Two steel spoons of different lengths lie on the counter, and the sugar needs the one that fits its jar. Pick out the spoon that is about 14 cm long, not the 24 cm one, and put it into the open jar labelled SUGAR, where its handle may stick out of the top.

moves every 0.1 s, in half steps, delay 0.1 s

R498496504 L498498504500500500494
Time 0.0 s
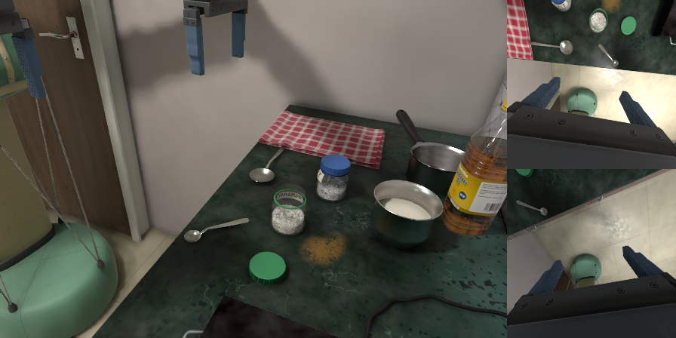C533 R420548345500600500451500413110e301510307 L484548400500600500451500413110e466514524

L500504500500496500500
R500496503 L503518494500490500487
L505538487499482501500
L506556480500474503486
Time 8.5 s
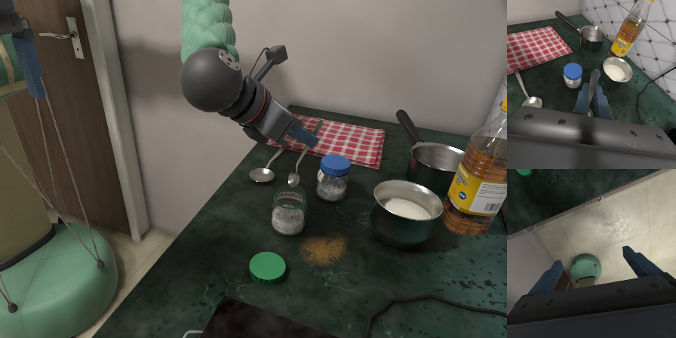C533 R420548345500600500451500413110e301510307 L525577386575558531538500408010e456511490

L497498503
hold
L499498501
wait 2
L497514503501500499500
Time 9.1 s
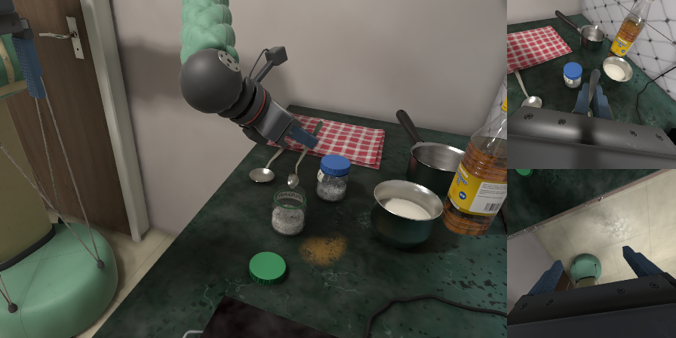C533 R420548345500600500451500413110e301510307 L525577386575558531538500408010e456512490

L500534503503500500500
L500552503506500500500
L501556504
L498556504503502500500
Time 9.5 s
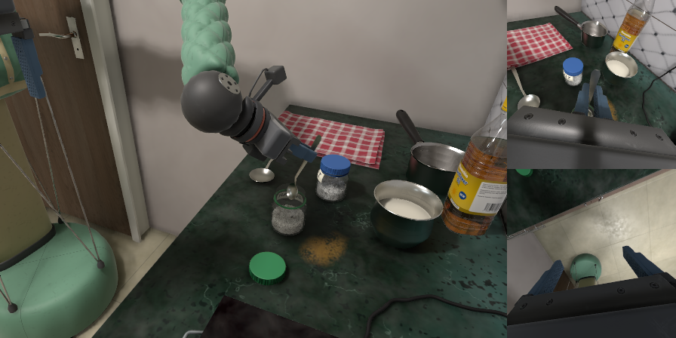C533 R420548345500600500451500413110e301510307 L525586386575557533538503408010e455516488

L497546503
L494536500
L493528501
L493518501
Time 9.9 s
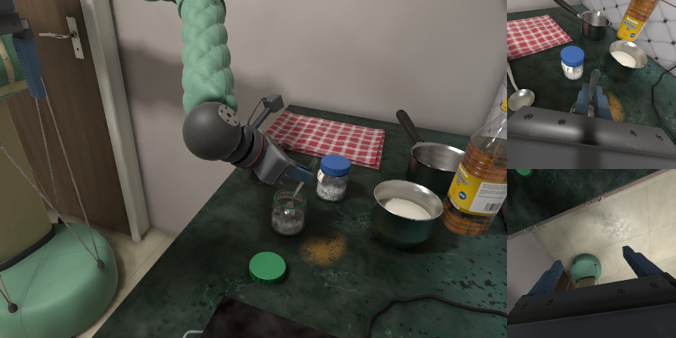C533 R420548345500600500451500413110e301510307 L524596386576557533537504407010e454522486

L493512501
L496506501
hold
hold
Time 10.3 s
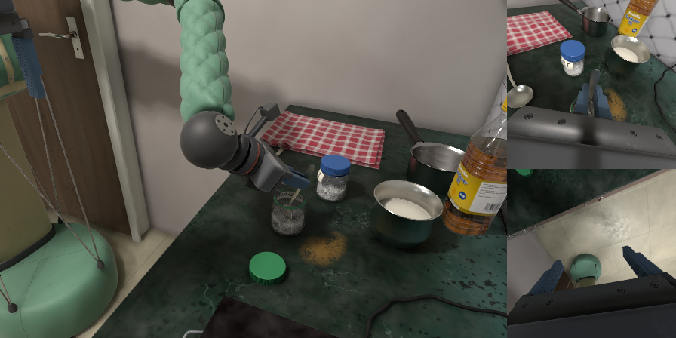C533 R420548345500600500451500413110e301510307 L523599385576557533537504407010e454524485

hold
hold
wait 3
L500496503500500500526
hold
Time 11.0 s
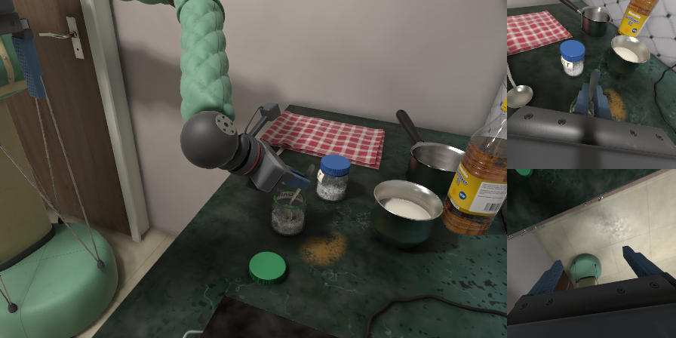C533 R420548345500600500451500413110e301510307 L524599385576557533537504407010e454524485

hold
L498498504
hold
hold
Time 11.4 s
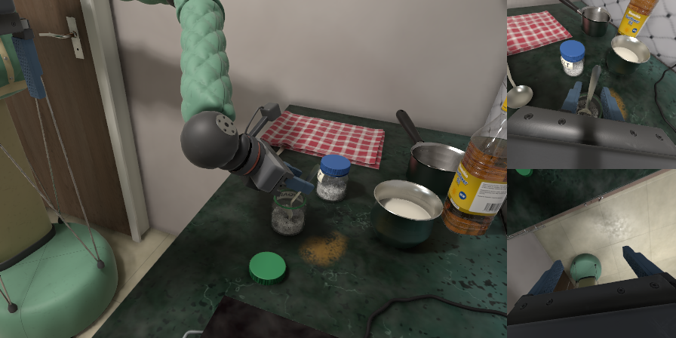C533 R420548345500600500451500413110e301510307 L524599385576557533537504407036e454524485

L497494503
L487484498
L476472492
L466454488
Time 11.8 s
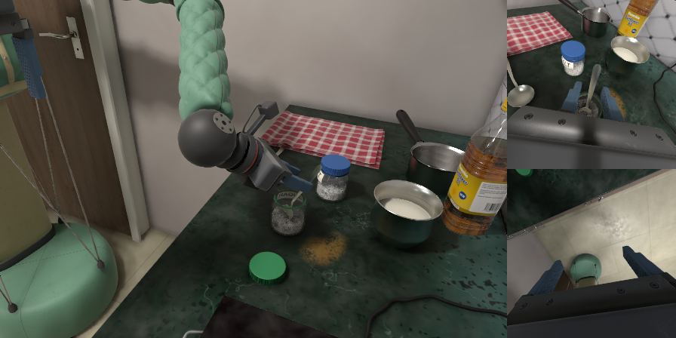C533 R420548345500600500451500413110e301510307 L522597385576557533537504407036e454523485

L464440488
L470432492
L479436495
L487448498
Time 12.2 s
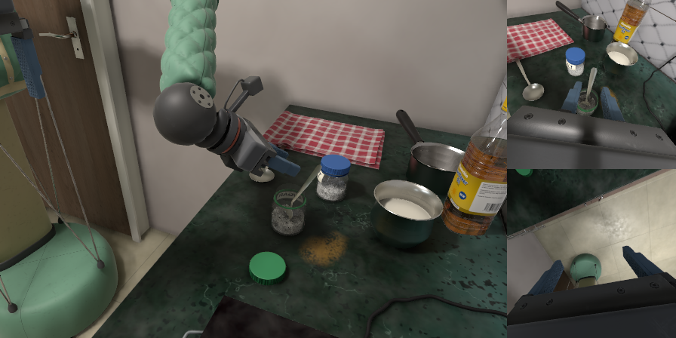C533 R420548345500600500451500413110e301510307 L515585382576557533537504407036e454516485

L493468501
L497480503
hold
hold
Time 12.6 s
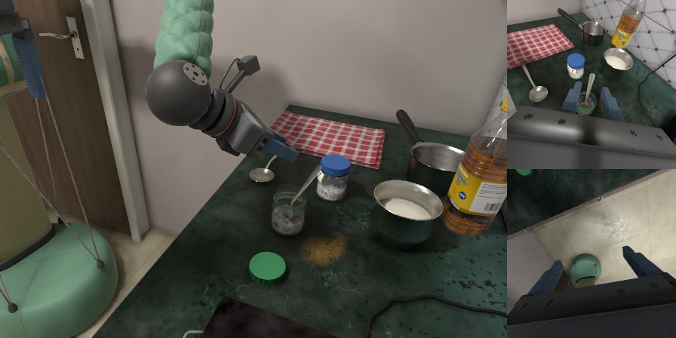C533 R420548345500600500451500413110e301510307 L514579381576557533537504407036e453511485

hold
hold
hold
hold
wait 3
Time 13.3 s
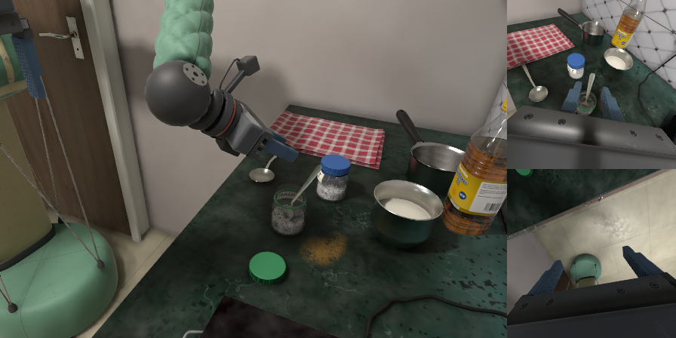C533 R420548345500600500451500413110e301510307 L514579381576557533537504407036e453511485

hold
hold
hold
hold
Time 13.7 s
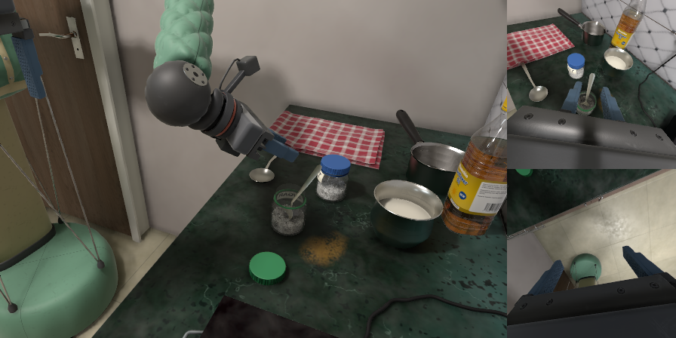C533 R420548345500600500451500413110e301510307 L514579381576557533537504407036e453512485

hold
hold
hold
hold
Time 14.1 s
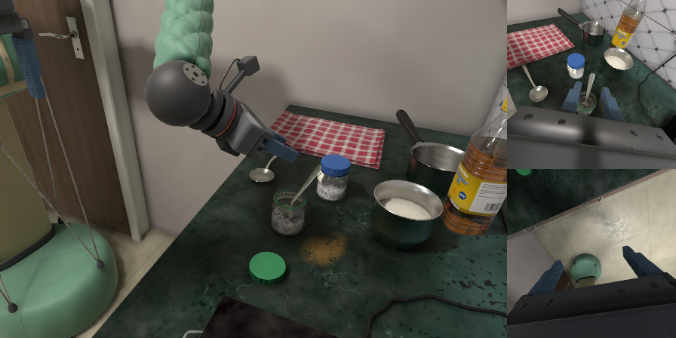C533 R420548345500600500451500413110e301510307 L514579381576557533537504407036e453512485

done
